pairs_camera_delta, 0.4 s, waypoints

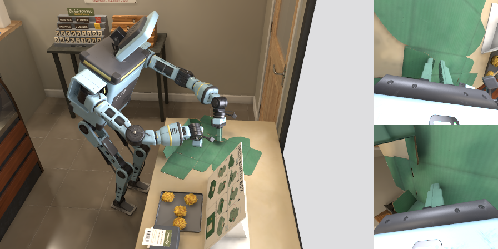R 82 98 1900, 20 31 93, -13 95 -28, 0. L 189 82 1868, 2 99 15, -41 14 -90, 17. Base. Camera 1259, -2 -79 -61

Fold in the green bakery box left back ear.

R: position x=-17 y=+3 z=-61 rotation rx=-8.2 ry=+5.6 rz=+8.6 grip=+13 | L: position x=-30 y=-51 z=-7 rotation rx=-0.2 ry=-0.5 rz=+2.8 grip=-16 | base forward=+0 left=+0 turn_left=+0.0
